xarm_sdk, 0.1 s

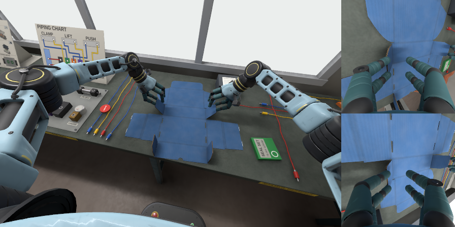R 605 -104 87, -3 49 -87, -6 87 49, 31, tips 18 -23 130, 19 24 131, -19 24 131, -19 -23 131. L 587 168 87, 4 -49 -87, 6 -87 49, 31, tips 19 24 131, 19 -23 131, -19 -23 131, -19 24 131. Base. Head 11 52. Camera 125 15 580, 61 12 -78, 20 -98 0
right.set_servo_cartesian([605.2, -104.2, 87.0, 150.5, 0.2, -176.3])
right.set_gripper_position(233)
right.move_thumb(18.5, -23.0, 130.4)
right.move_index(18.6, 23.8, 131.1)
right.move_middle(-18.6, 23.8, 131.1)
right.move_ring(-18.6, -23.1, 130.6)
left.set_servo_cartesian([586.9, 168.3, 87.1, 150.8, -0.1, 3.9])
left.set_gripper_position(236)
left.move_thumb(18.6, 23.9, 131.3)
left.move_index(18.6, -23.3, 130.7)
left.move_middle(-18.6, -23.3, 130.6)
left.move_ring(-18.6, 24.5, 130.9)
base.move(0.0, 0.0, 0.0)
head.move(11.3, 51.6)

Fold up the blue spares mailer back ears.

right.set_servo_cartesian([603.0, -78.0, 84.3, 149.8, -0.1, -176.2])
right.set_gripper_position(212)
right.move_thumb(19.4, -20.5, 130.3)
right.move_index(18.6, 23.9, 131.4)
right.move_middle(-18.6, 23.8, 131.4)
right.move_ring(-18.6, -20.6, 130.5)
left.set_servo_cartesian([588.0, 140.6, 84.4, 150.0, 0.1, 3.8])
left.set_gripper_position(197)
left.move_thumb(18.2, 24.7, 131.0)
left.move_index(18.6, -18.5, 129.9)
left.move_middle(-18.6, -18.6, 129.9)
left.move_ring(-18.6, 24.8, 131.2)
base.move(-0.1, 0.1, 0.0)
